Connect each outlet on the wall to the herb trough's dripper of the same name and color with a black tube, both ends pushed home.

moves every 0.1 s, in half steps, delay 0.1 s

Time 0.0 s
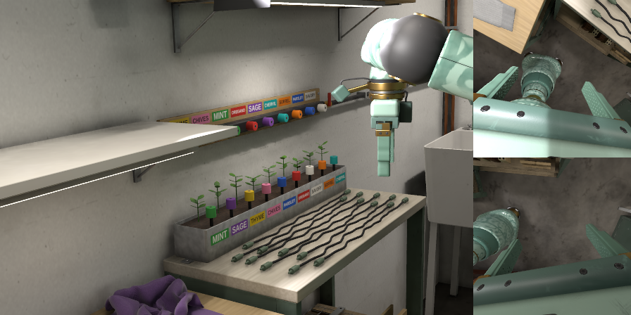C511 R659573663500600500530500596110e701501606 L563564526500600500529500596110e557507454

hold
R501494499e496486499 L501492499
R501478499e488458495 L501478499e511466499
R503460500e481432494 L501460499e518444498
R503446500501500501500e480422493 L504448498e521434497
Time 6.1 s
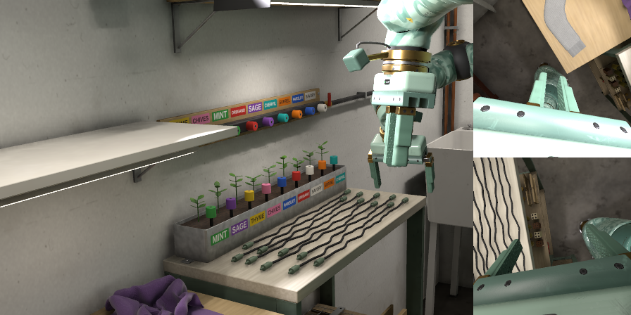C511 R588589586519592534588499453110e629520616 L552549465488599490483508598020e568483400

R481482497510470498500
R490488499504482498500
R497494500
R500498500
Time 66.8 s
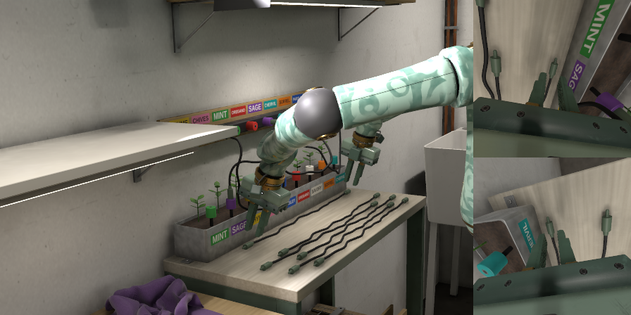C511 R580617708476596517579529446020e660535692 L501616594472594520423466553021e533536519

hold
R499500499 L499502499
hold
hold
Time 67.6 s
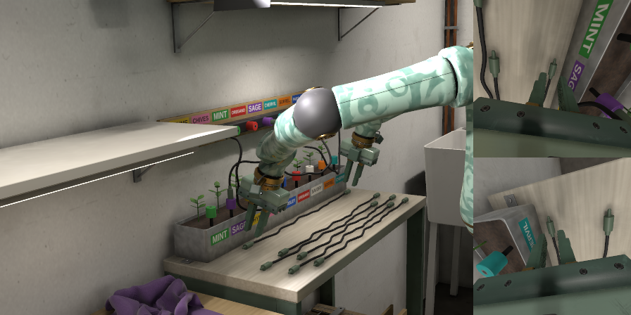C511 R580617708476596517579529446020e659536691 L501616594472594519423466554021e533536520

R499506501 L499510501
R494516503501504501500 L496522504
R492524506 L493530507500500503500
R493526505 L492530506
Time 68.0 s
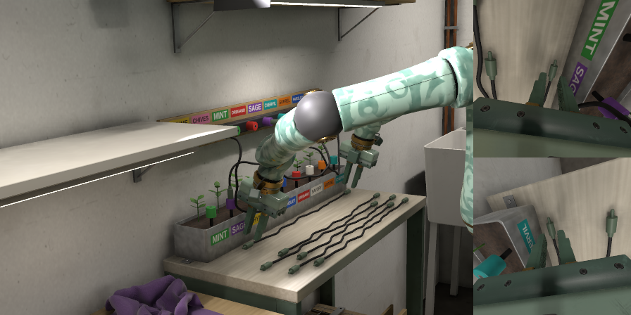C511 R579619709476595517579530446020e659537691 L500619595472594520423466554021e533537521

R494526503 L493526505500500500500
R494522503 L494522503
R497514503 L494514503
R499506501
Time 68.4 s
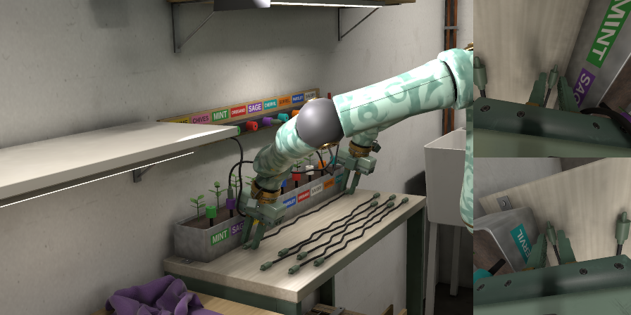C511 R578624709476595517578530445020e656540689 L499625596471594519423465554021e534541524

hold
R499502501500500500491 L499506501501500501490
hold
hold
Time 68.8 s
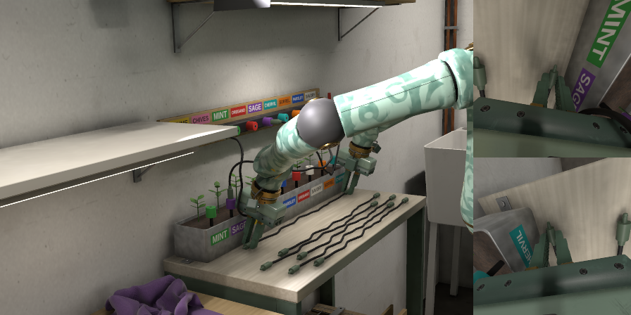C511 R578625710475595517578530445013e655540689 L499625596471594520423465553013e535541524

R506500497495500493500 L506502497494500492500
R517498491489500482497 L518500489486500479497
R523496483483500477500 L527498482482500473500
R527496482482500475500 L533498478480500471500
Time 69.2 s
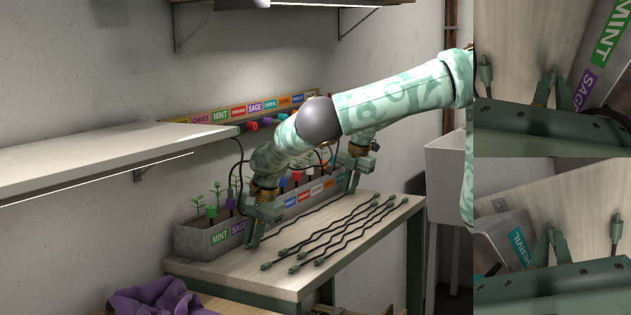C511 R580625708483598512580521444013e654540689 L501625595480597514420475555013e534540526

R527496482485500478500 L533500478482500473500
R526500480486502479507 L530502479483500474507
R521502486491502483500 L522502485488500481500
hold
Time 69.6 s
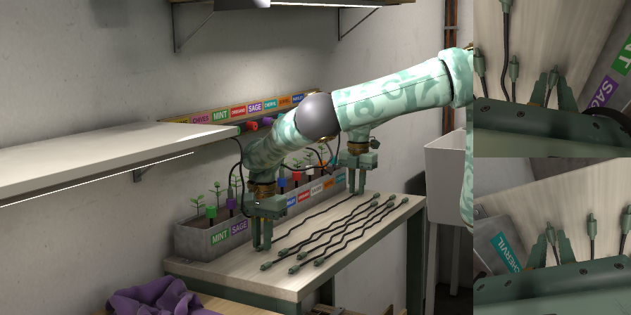C511 R585625704498600501582502442020e650538688 L507625590498600501418498557020e535539530

R501500499504500493500 L504500498492500503500
R501502499516500488500 L503504500484500512500
R501502501525500482500 L501504501474500517500
R500500500527500482500 L500500500473500518500
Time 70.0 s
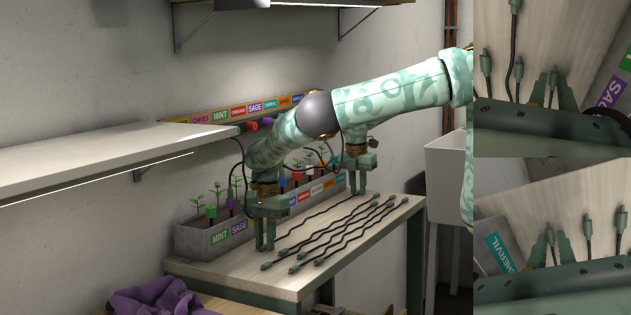C511 R586625704504600505582500442020e647538687 L508626590496600495418500557020e535539533

R500496500527500482500 L500496500473500518500
R500494500527500482500 L500498497473500518500
R501496501529500480500 L500498497471500520500
R501496501527500482500 L500498497471500520500
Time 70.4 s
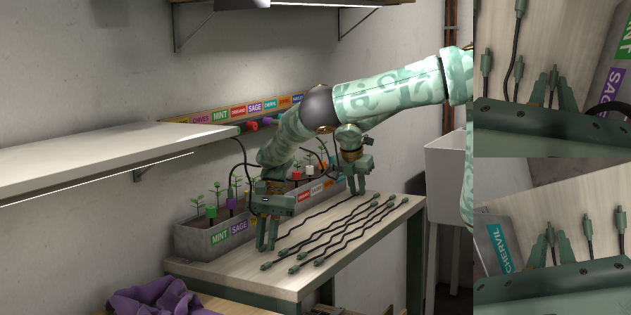C511 R586625704517596524582500442020e639536683 L508625590484596476418500557020e538537544

R500496503521500486500 L501498499479500514500
R500498500510500492500
hold
hold
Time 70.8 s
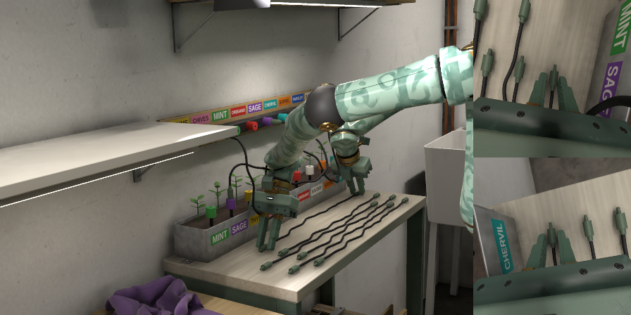C511 R586624705526589537582500442020e633536679 L508625590475589462417500556020e541537552

L500500500
hold
hold
R503498500
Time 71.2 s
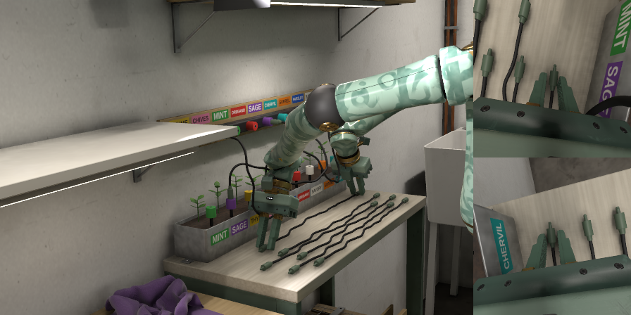C511 R586624704526589537582500442020e633536679 L507625590475589463417500556020e542537552

hold
hold
hold
R500504500500508500500 L499500501499490501500
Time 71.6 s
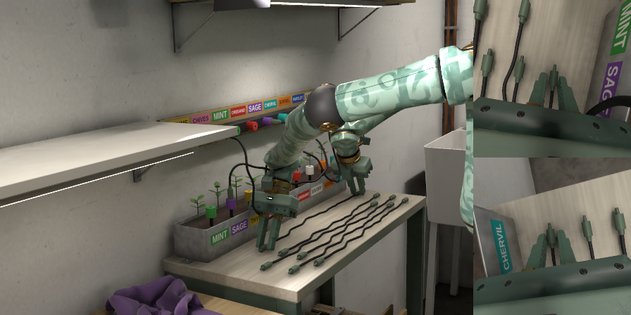C511 R586624704526589537582500442020e633536679 L507625590475589463417500556020e542537552

R501508501501516501500 L499500501499480501500
R501508501 L499500501500484500500
R500502503500504500500
hold
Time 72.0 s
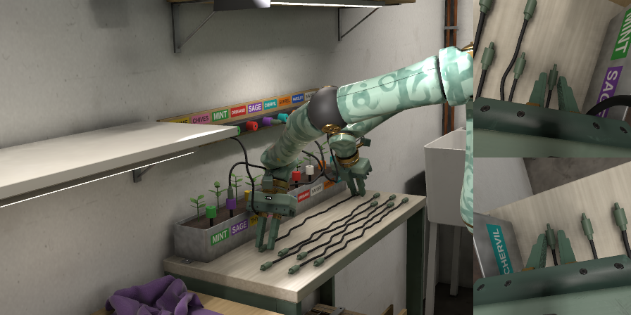C511 R586625705529589535577500437020e632538678 L507625590478589460412500548020e543539555

hold
R500502500500500500480 L500500500500500500480
hold
hold
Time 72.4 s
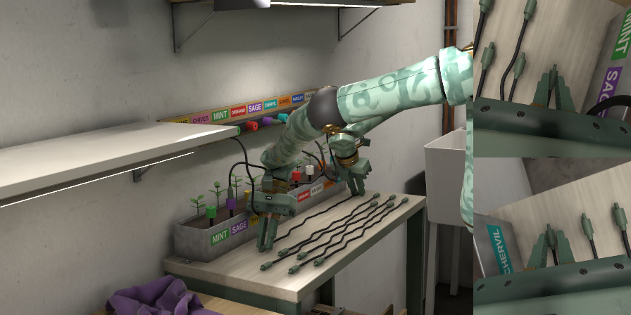C511 R586625705529589535577500436012e631538677 L507625590478589461413500548012e543539555

hold
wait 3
Le501514496
Le501524490
Le502528489
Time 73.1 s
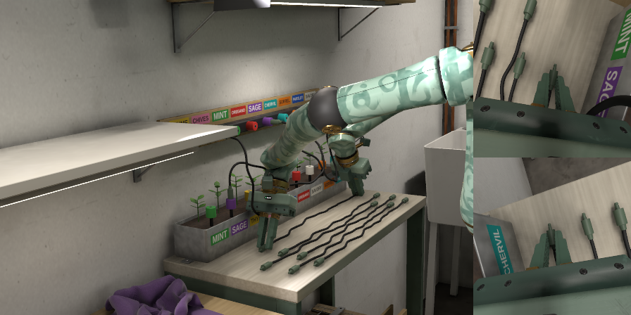C511 R586625705529589535577500436011e631538677 L507625590478589461413500548012e543540554

Le502526489
hold
hold
hold
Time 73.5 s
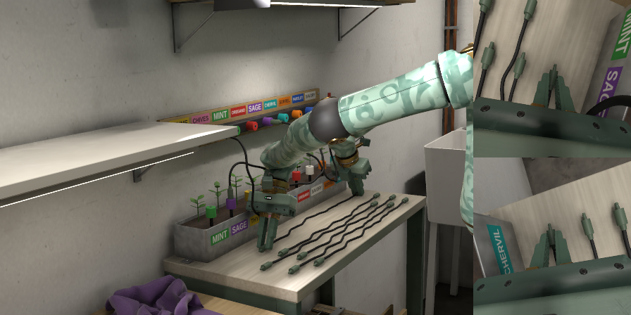C511 R586625705529589535577500436011e631538677 L507625590478589460412500548012e543544552

R500456497497500506500 L500456500497506500500
R502416491492502512500 L503414497497512500500
R519408476487504515500 L520404483499514499500
R537428456487506515500 L542424465499516499500
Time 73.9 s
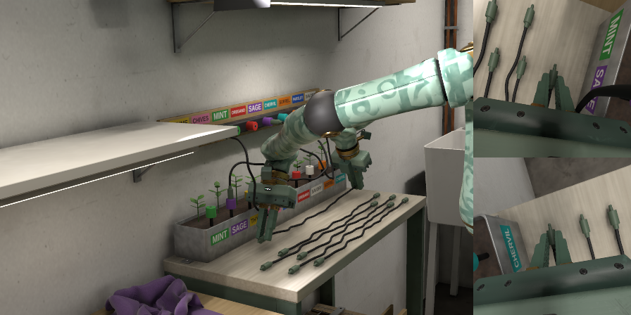C511 R586617704526591533577501436011e635531682 L507617590476589461415500552012e540538549

R551446438485506516500 L560444452497520500500e470456432
R560462425484506518500 L571458443496522499500e477466430
R565472416483506519500 L577468435496522499500
R565474413483506519500 L579470434496520499500
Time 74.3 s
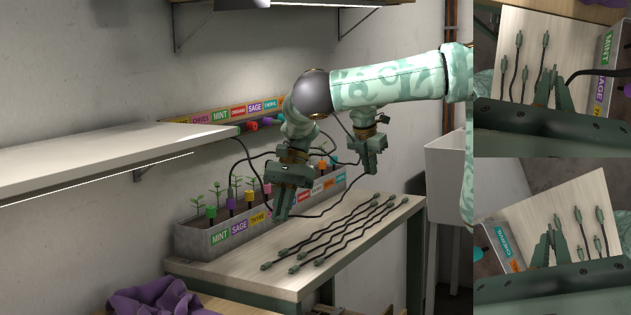C511 R593606695517595525575504433011e652522691 L516605583472589463421501562012e534528535

R559472411483506519500 L575470435496520499500
R545468411481506521500 L565466443496522499500
R528460415481506521500 L551460449496522499500
R513454417483506519500 L539454454494522497500
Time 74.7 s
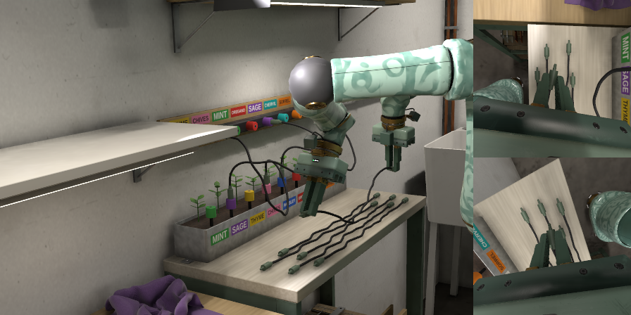C511 R606600677503599514571507430011e669521695 L531599571466588466432502573012e531522524

R496446418483504519500 L525446460494522497500
R483442423483504519500 L514442467496522499500
R471434425481506521500 L504438471496522499500
R459430426483506522500 L495434476496522499500
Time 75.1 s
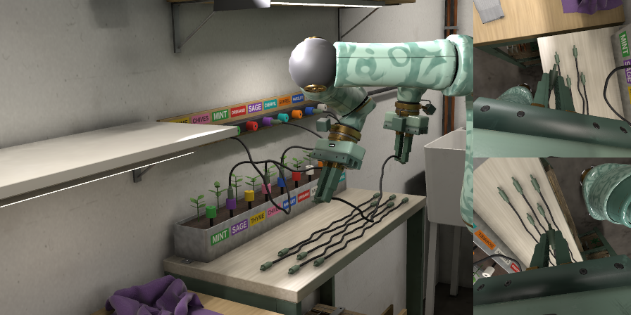C511 R606589659488599500567509426011e674520695 L539588561461587470446505584012e531513517

R448426429484504521500 L484430482497522500500e510456456
R440426432484504521500 L477430487497522500500
R433428431481506521500 L470434492497522500500
R429434433483506522500e444488490 L467440495496522499500
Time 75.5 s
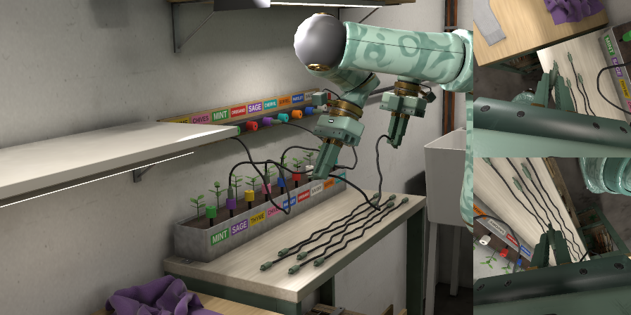C511 R596573644473596490562509422011e668518695 L536573558457587475461507592012e533503508

R426440436484506521500 L462446498496522499500
R420442436484504521500 L456450501497522500500
R416448438484504521500 L449458505499522499500
R410452438483506522500 L447464508497522500500
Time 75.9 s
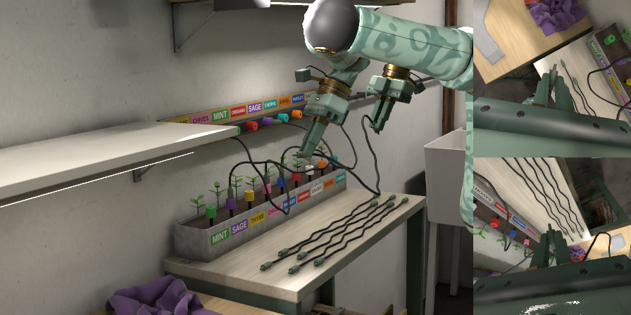C511 R581561631459589480558508419011e655516692 L528562557455587480476509597012e536497500

R408460441484506523500 L443470513497522500500
R405464444484506523500 L437474516497522500500
R401468446484506523500 L433482518499522499500
R398474446484504521500 L432486519499522501500
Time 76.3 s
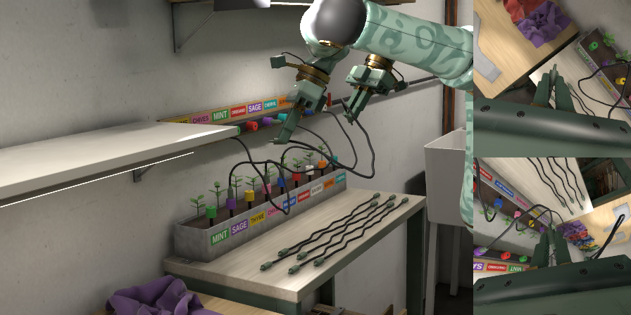C511 R561552618446579472553507415011e640518686 L516555560453587486492512599012e538495497

R398480451486504522500 L430490521499524501500
R406490458487506521500 L433492520497524500500
R412500466487506521500 L440494521499522499500
R418510472487504518500 L443494521500522500500
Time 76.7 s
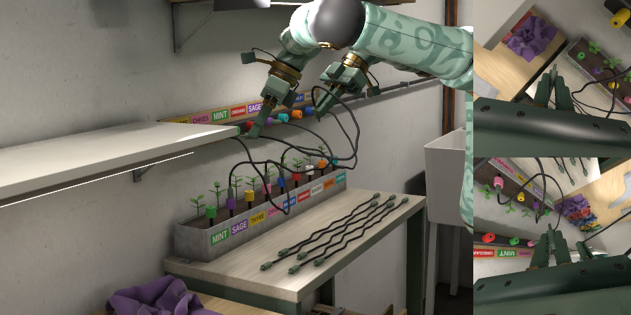C511 R543547609436569467550505413011e627523677 L503553563451587492507513599012e537496497

R424522480488504516500 L446496521499522501500
R431532487492504515500 L453500519497522500500
R439546496494504513500 L459502519497522500500
R445556504493502510500 L461504519499522501500
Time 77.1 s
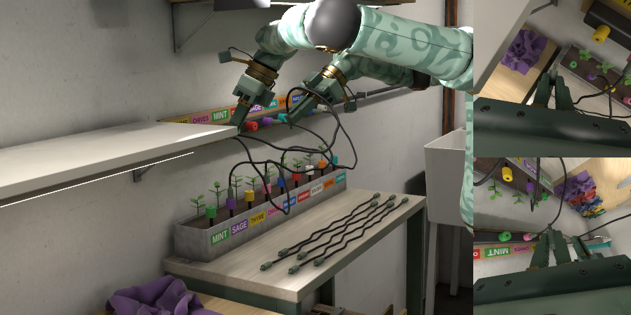C511 R524551603427557463546502411011e620532668 L489553568451587499524515596012e536497500

R453570514495502509500 L467508519500522500500
R459582519496502507500 L471510517499524499500
R463588523496502507500 L474512517497522500500
R465590527497502506500 L474510517497522500500
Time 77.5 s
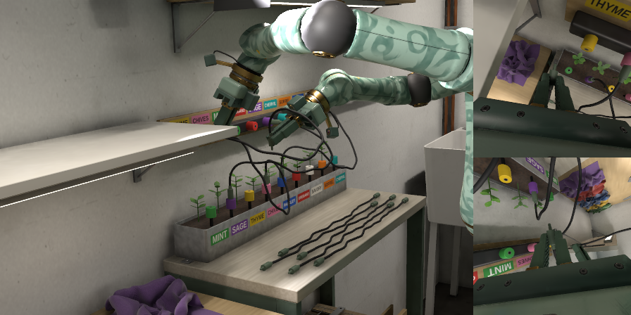C511 R514564604423551462545501411011e619542662 L482555572452588505540516590012e535499502

R466592529497502506500 L477510517497522500500
R469588526497502506500 L478510515499522499500
R481556518 L486508509500514500500
R495522509
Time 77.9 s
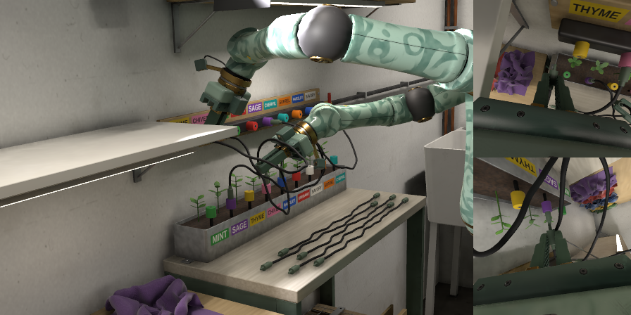C511 R506583609420546461544500410011e618552655 L476557575454588511554518582012e534501505

hold
hold
L501498499
hold
